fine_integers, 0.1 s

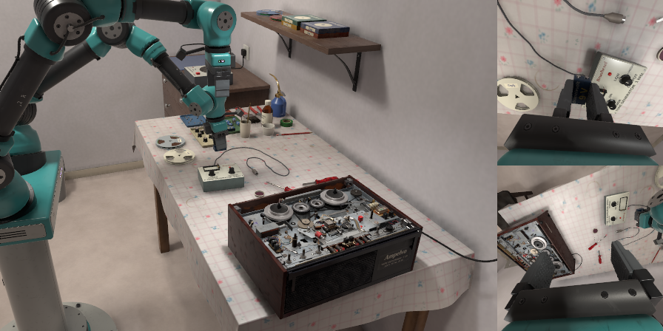R 662 -224 429, 0 0 -100, 0 100 0, 94. L 728 47 121, 14 2 -99, 9 -100 0, 25. Camera 390 -1438 825, 26 85 -46, 96 -28 2
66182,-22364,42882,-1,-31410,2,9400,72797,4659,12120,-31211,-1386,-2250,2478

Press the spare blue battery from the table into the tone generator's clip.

66189,-22355,42874,1,-31416,1,9400,69778,875,11777,-31283,-434,-2182,0
